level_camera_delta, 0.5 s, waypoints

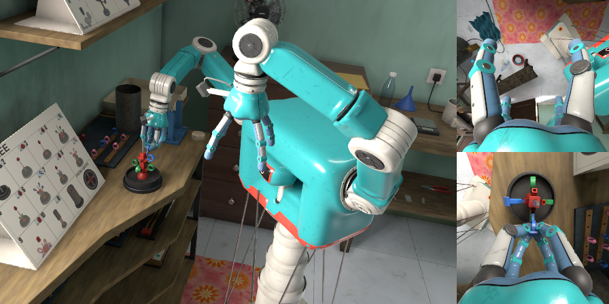R -184 739 1287, -13 97 -21, -42 14 90, 3, tips 0 -8 123, 7 0 123, 0 8 123, -9 0 123. L 70 419 759, 0 100 0, -52 0 86, 126, tips 0 73 123, 73 0 123, 0 -73 123, -73 0 123. Base. Camera 1679, 5 49 87, 99 -10 0

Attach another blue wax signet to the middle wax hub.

R497506494500500500497t500505498i493500496m502494497r506500497 L500500500
